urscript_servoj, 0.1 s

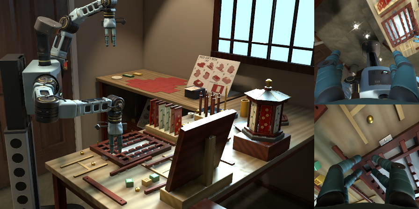R joints 80 87 -86 119 86 -86 -59, 385 -377 80, 0 -1 -100, -1 100 -1, 22, tips 19 -19 131, 19 19 131, -19 19 131, -19 -19 131. L joints 164 11 -135 63 -20 111 -54, 396 113 503, 0 0 -100, 0 -100 0, 112, tips 19 66 131, 19 -66 131, -19 -66 131, -19 66 131. Torso joints 665. Base. Camera 303 -1849 765, 17 94 -30, 98 -18 2
servoj([1.3988, 1.5217, -1.5003, 2.0742, 1.5021, -1.4953, -1.0271]) # right
rq_move(205) # right
set_thumb([0.019, -0.019, 0.131]) # right
set_index([0.019, 0.019, 0.131]) # right
set_middle([-0.019, 0.019, 0.131]) # right
set_ring([-0.019, -0.019, 0.131]) # right
servoj([2.8592, 0.1846, -2.3486, 1.1058, -0.3521, 1.9401, -0.9489]) # left
rq_move(0) # left
set_thumb([0.019, 0.066, 0.131]) # left
set_index([0.019, -0.066, 0.131]) # left
set_middle([-0.019, -0.066, 0.131]) # left
set_ring([-0.019, 0.066, 0.131]) # left
set_torso([0.665])
set_base([0.000, 0.000, 0.0000])

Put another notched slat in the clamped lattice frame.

servoj([1.3825, 1.5850, -1.4883, 1.9618, 1.5232, -1.4677, -1.5694]) # right
rq_move(203) # right
set_thumb([0.019, -0.020, 0.130]) # right
set_middle([-0.019, 0.020, 0.131]) # right
set_ring([-0.019, -0.020, 0.131]) # right
